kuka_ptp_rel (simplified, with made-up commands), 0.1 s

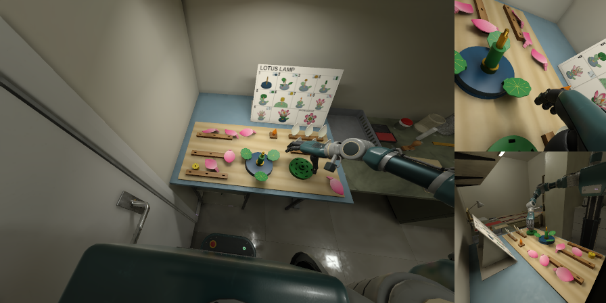R joints 75 74 -106 99 107 -28 -36, 480 -281 88, -3 4 -100, 70 72 0, 96, tips 15 -25 116, 21 117 118, 4 119 118, -12 118 115, -28 113 96. Torso joints 797. Base. Head 7 58. Camera 121 2 684, 53 6 -85, 11 -99 0

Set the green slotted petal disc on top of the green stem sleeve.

PTP_REL {A1 -1.29, A2 0.20, A3 0.59, A4 -1.05, A5 1.79, A6 0.18, A7 -3.97}
SET_index({index_x 0.0, index_y 1.6, index_z -0.1})
